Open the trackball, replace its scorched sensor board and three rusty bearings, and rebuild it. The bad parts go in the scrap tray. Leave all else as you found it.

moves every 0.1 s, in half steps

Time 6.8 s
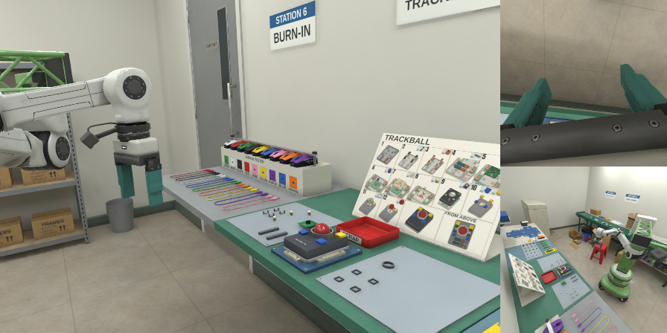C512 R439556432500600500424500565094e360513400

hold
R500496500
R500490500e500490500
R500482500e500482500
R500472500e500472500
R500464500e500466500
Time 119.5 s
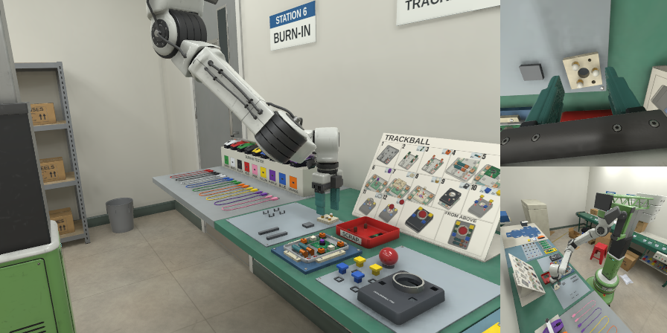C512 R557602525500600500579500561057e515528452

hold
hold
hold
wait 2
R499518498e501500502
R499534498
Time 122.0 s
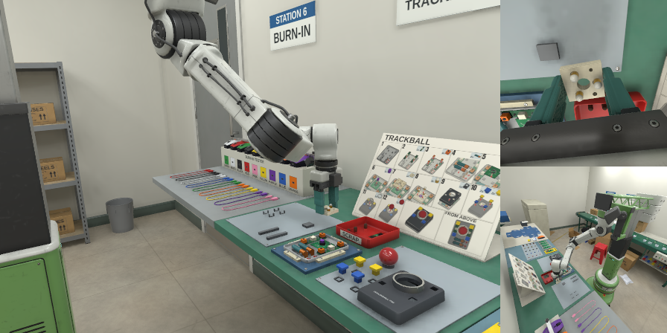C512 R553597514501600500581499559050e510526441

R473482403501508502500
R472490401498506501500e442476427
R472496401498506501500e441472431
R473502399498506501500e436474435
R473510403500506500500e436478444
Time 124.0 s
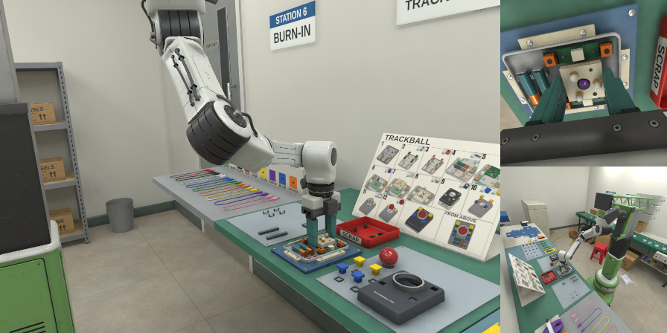C512 R542604475500600500586500550050e484520417

R501500497
hold
R502498499
hold
R503498501
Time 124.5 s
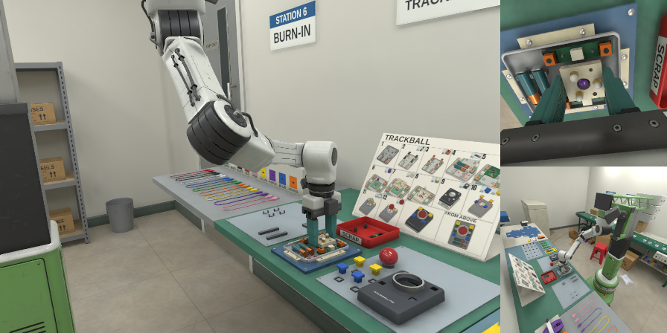C512 R542604475500600500586500551050e484520418

R500500500
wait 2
R500506500
R500508500
R500506500
hold
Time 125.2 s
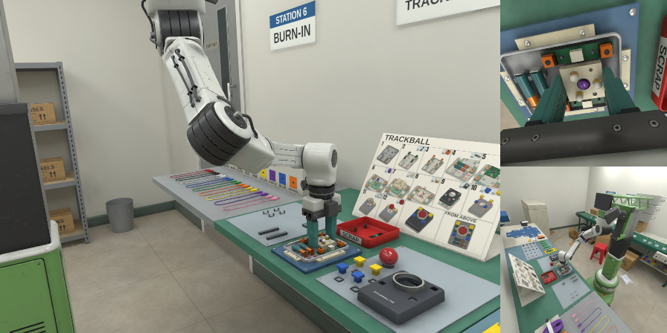C512 R542605475500600500586500550050e484521418

hold
R500500500500500500510
R500500500500500500507
hold
hold
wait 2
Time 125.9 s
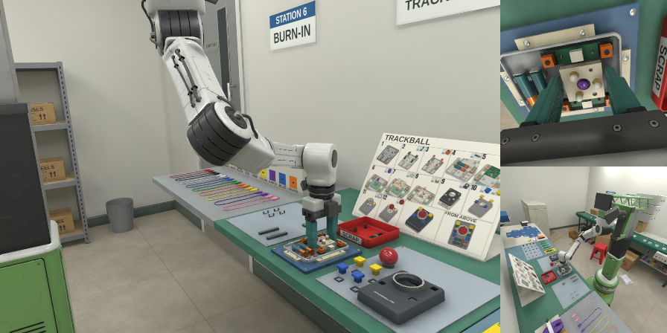C512 R542605475500600500586500550057e484521418

R498498501
R498490501
R500480500
R500468500
R502460495500500500461e505478485
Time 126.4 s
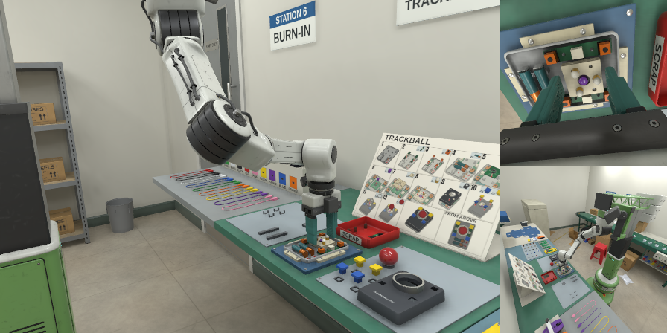C512 R542603475500600500586500550057e484520417

R512456471e503466477
R524458447e499460472
R533470423e495460472
R540482410e494460474
R544490402
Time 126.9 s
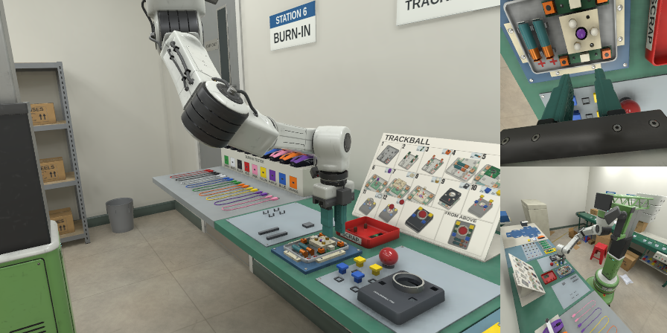C512 R549593460500600500586500550027e483510410

R543494400
R545498399
R546502401e511474491
R544504402e519476494
R544506402e521482498
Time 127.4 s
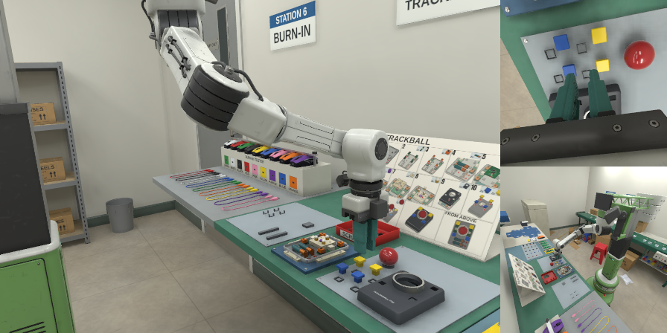C512 R560593434500600500586500551018e485503407

R540510403e523490503
R539512410
R531516429
R522516450
R513510473
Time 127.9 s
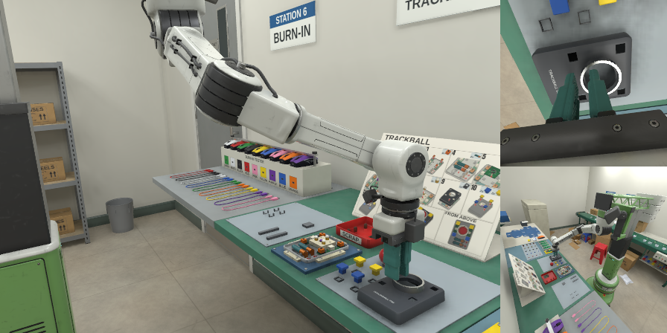C512 R569597414500600500586500550018e490503409

hold
R500500500
hold
hold
R500514500
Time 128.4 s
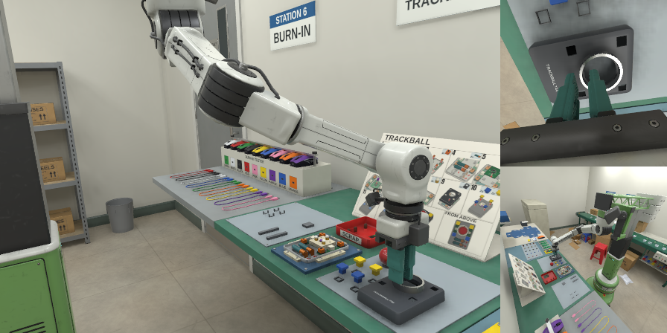C512 R569597413500600500586500550018e491503410

R500526500
R500528500
R500518500500500500482
R500510500
hold
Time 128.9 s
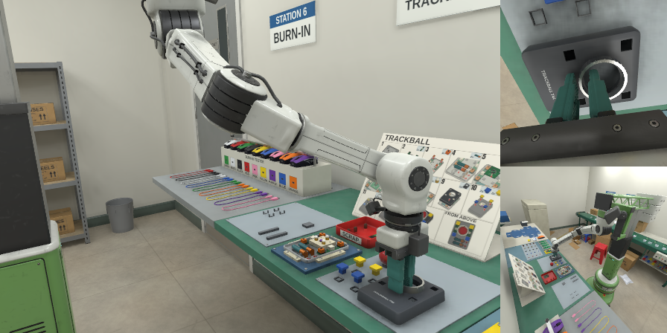C512 R569602413500600500586500550018e492506412

hold
R498500501
hold
hold
hold
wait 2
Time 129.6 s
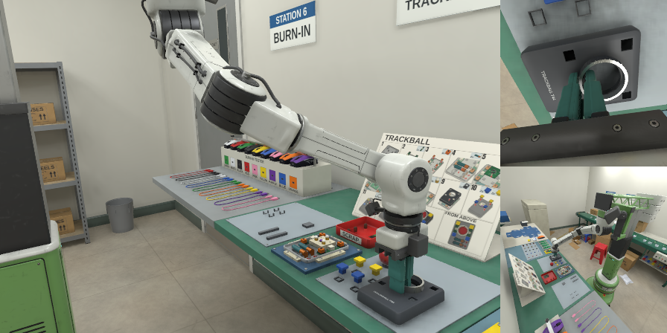C512 R569603413501600500586499550009e492506412

hold
R500496500
R500490500
R500482500e503484492
R498472501
R494456511
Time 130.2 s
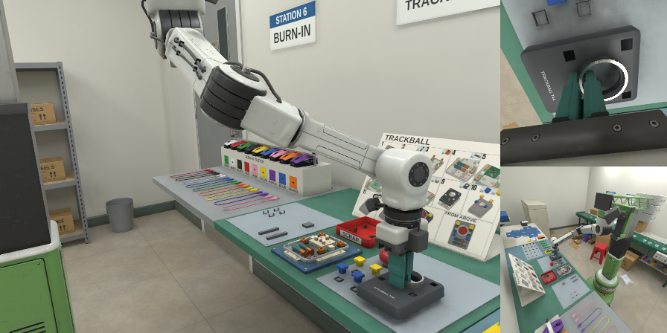C512 R569599413500600500586500550009e491504410

R485442528
R470440553
R457446574e464476476
R449460590e469484483
R447468596e474496489
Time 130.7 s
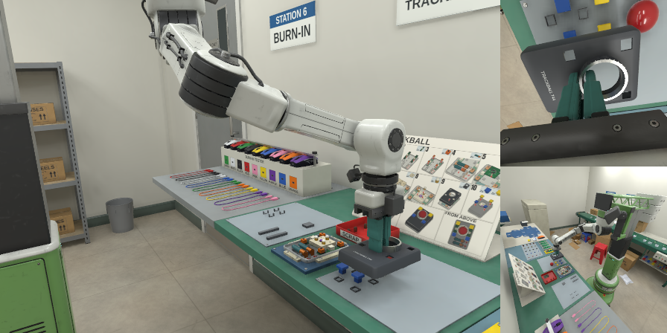C512 R561586427501600500586500550009e483498405

R445480598e479508496
R445486598e485512500
R446492600
R444498599
R445506598
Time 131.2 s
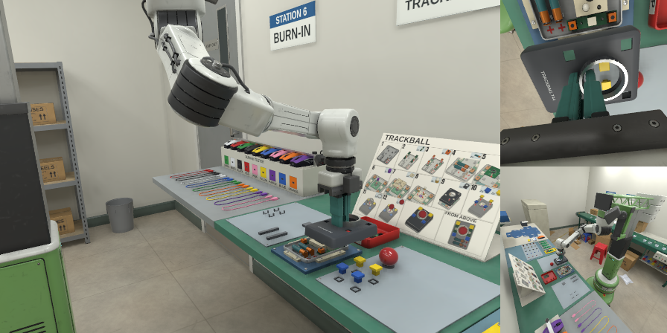C512 R549583451501600500586500550009e479502405

R447516596e506538519
R456532581e510540524
R466544559e505540524
R481546534
R492540512
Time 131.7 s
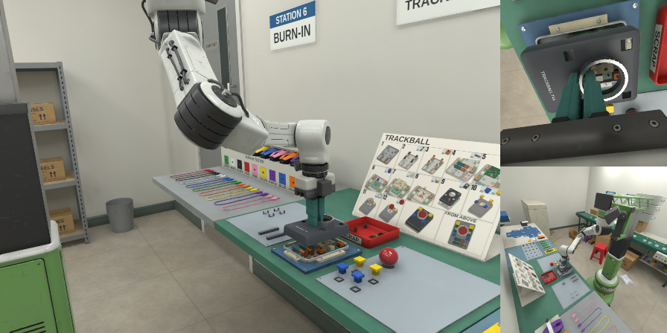C512 R537590471500600500586500550009e480512411

R498528501
R500518500
hold
hold
hold
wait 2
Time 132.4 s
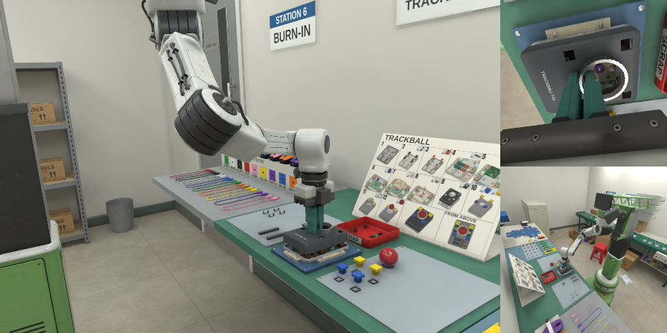C512 R537596472500600500586500550009e480515412

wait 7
R500502500500502500500
R502506499
R500512500
R500516500
R500516500
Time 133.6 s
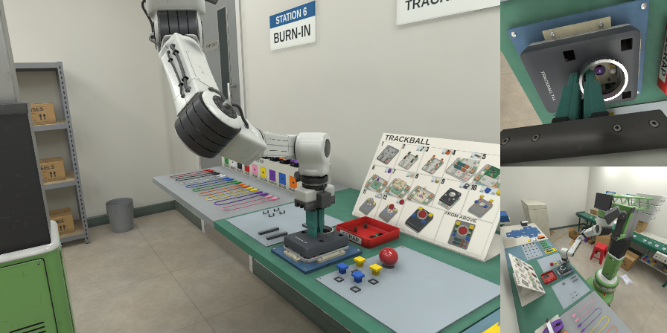C512 R537598472500600500587500550009e480516413

R500512500
R500510500
R500514500
R500518500
R500522500
R500526500
R499530498
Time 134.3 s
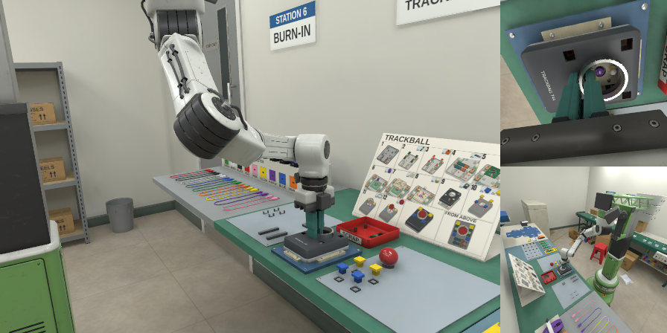C512 R537599472501600500587499550009e479517413

hold
R500528500
hold
R500528500
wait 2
R500514500
R500502500500500500510
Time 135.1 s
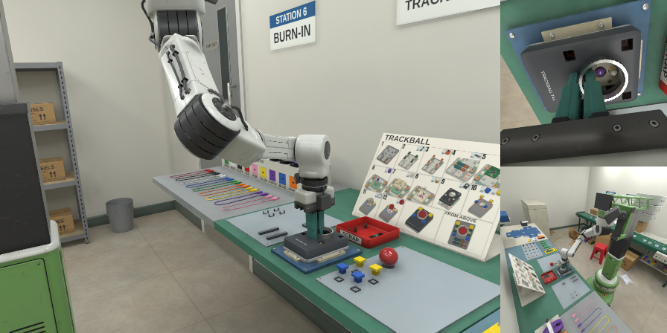C512 R537599472500600500587500550009e479517413

R500498500500500500509
hold
hold
hold
hold
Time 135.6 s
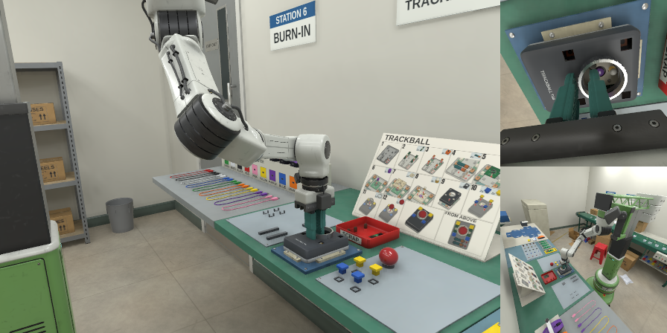C512 R537599472500600500587500550018e479517413

R500496500
R500480500e506486493
R502462495500500500509
R509462470
R520474444
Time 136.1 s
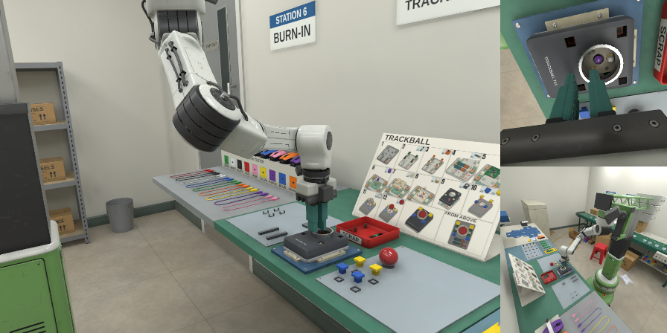C512 R539593468500600500587500550021e479513411

R527496424
R532514415
R530528416e495480489
R529534423
R521538446
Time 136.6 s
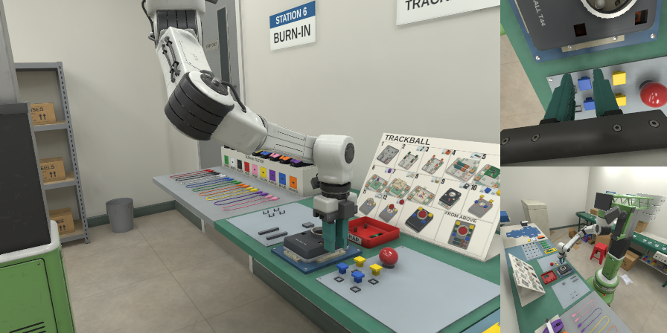C512 R546598447500600500587500550027e477507407

R512536467
R505524485
hold
hold
hold
hold
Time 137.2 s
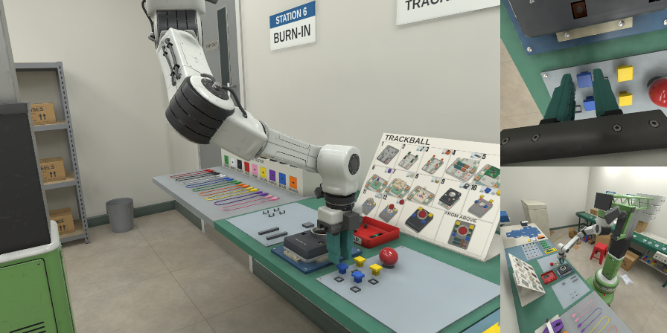C512 R547602444500600500587500550027e477509408

R500514500
R500526500500498500483
R501522502
R500510500
hold
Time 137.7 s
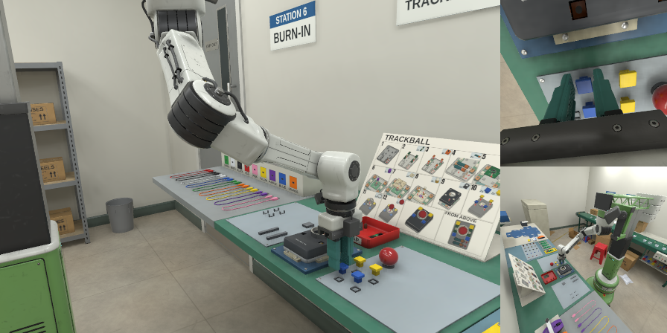C512 R547606445500600500586500551027e478511409

hold
hold
hold
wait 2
R500494500
R500490500
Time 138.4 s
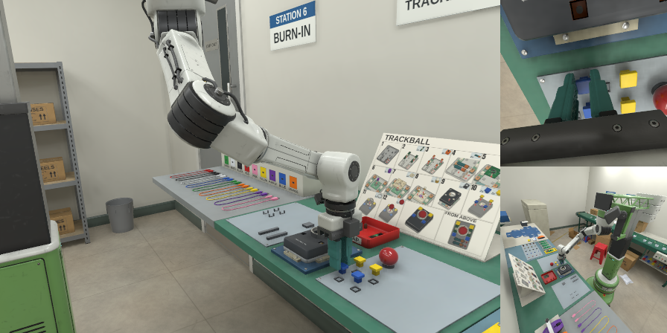C512 R547606444500600500586500551020e478511409

R500482500
R499474503
R496458510e501476487
R489446522
R478442541
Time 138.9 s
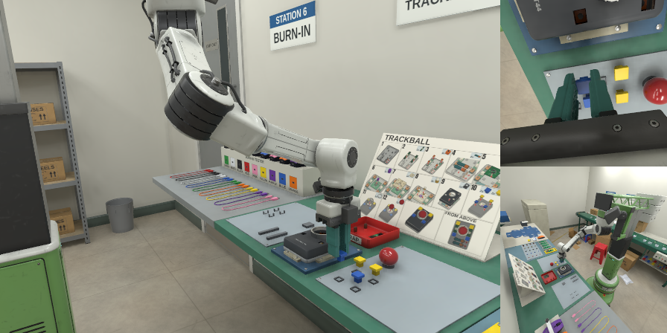C512 R546597447500600500586500550020e477506407

R468446563
R459456580
R457468585e508512508
R456480587e514520514
R456492587e517528519
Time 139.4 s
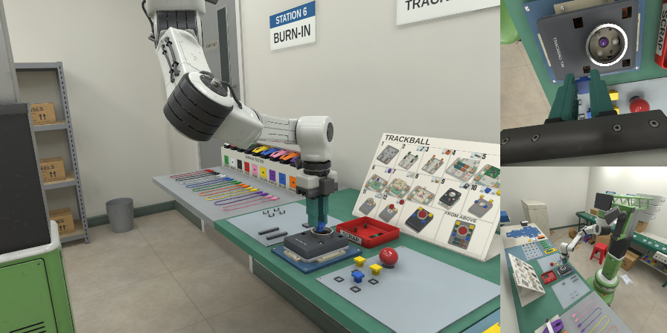C512 R536587466500600500586500550020e477508407

R459512580
R467528566
R479540539
R493544514
R500534500
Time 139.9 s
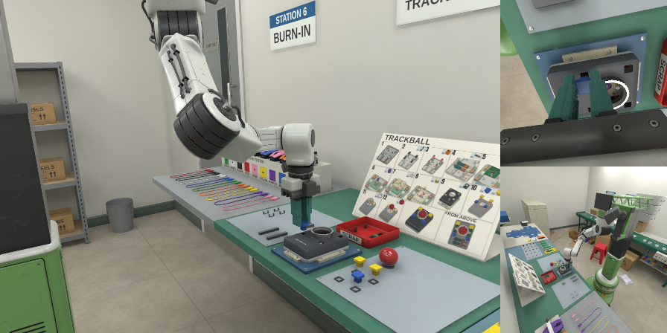C512 R530594480500600500586500550020e479517413

R500518500
hold
hold
hold
R500506500
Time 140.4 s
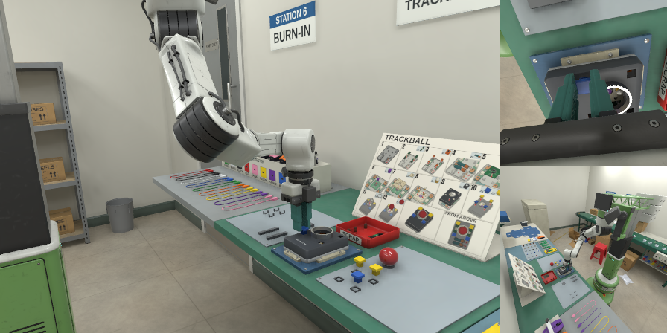C512 R530596480500600500586500551020e479518414

R500514500
R500516500
R500514500
R500512500
R500516500
R500518500
hold
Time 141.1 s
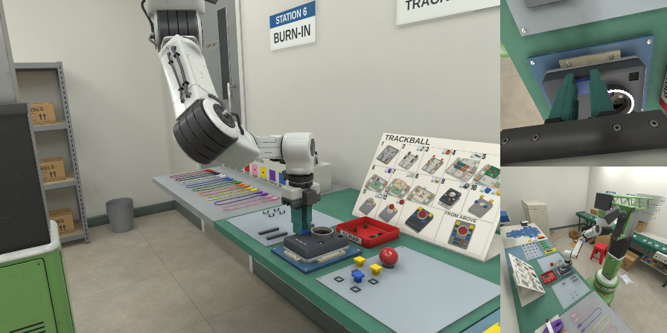C512 R530599480501600500586500550020e478519415

hold
R500518500
R500522500
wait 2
R500510500
R500500500501500502510
R500498500501500502507
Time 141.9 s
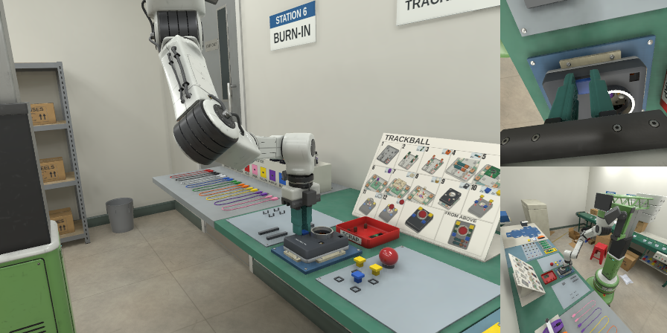C512 R530599480500600500586500551020e478519415

hold
hold
R500496500
R500480500e504488494
R503464497e506480489
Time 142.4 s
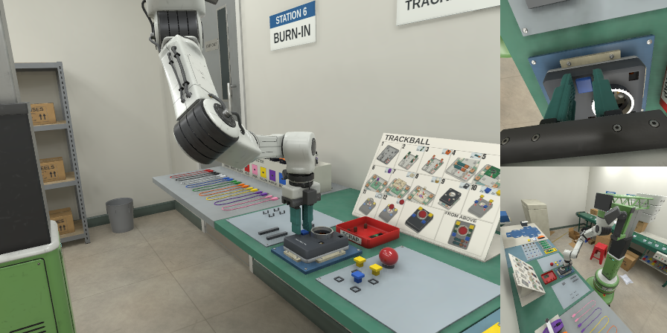C512 R530597480500600500586500551027e479518414

R522458480e509472485
R542466461e512468482
R561482442e515468485
R570500434e520472490
R575512430e522478495
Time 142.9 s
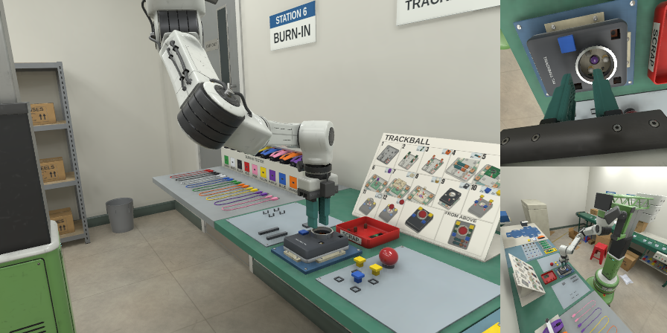C512 R541591469499600500586500551027e482511411

R575522430e524486501
R570530434e526494506
R562536442e526500511
R547538457499502498500e521508513
R530538473e514512514
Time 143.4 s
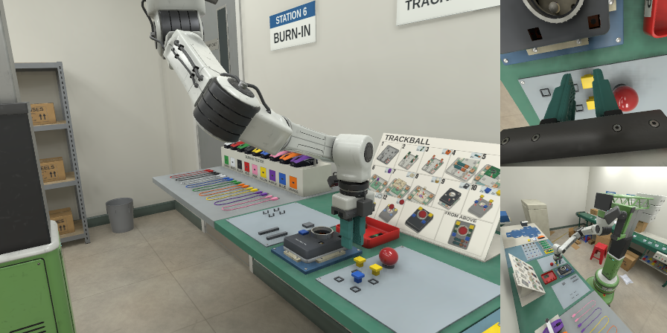C512 R557598454499600500586500550027e489510412

R512524488
hold
R500500500
hold
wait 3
R499500503
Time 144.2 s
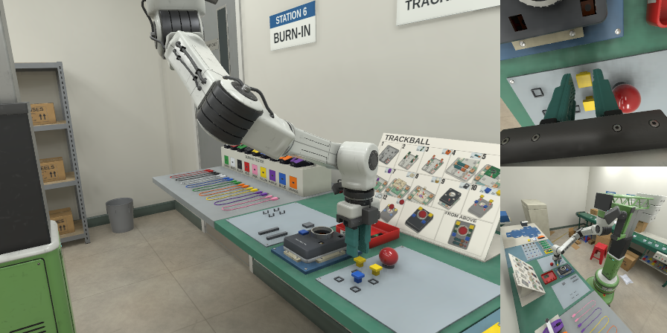C512 R560602452500600500587500550027e490511413

hold
hold
hold
R499514498
R499526498500498500483
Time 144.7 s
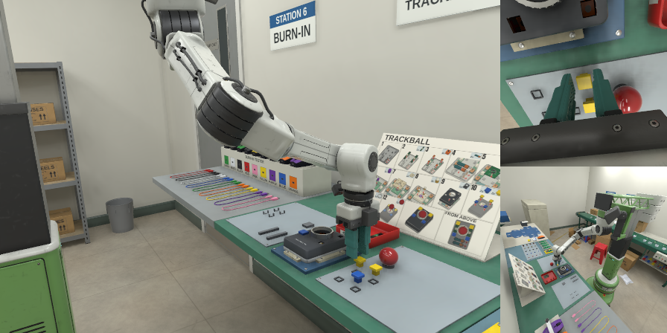C512 R559604452500600500587500550027e490511414

R498522501
R498510501
hold
hold
hold
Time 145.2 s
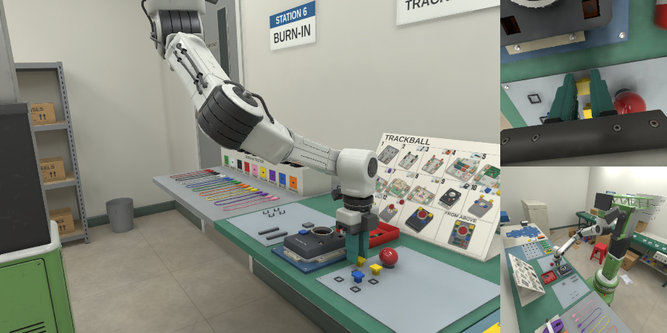C512 R559606452500600500586500551020e490513415

hold
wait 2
R500496500
R500490500
R500482500
R499472503
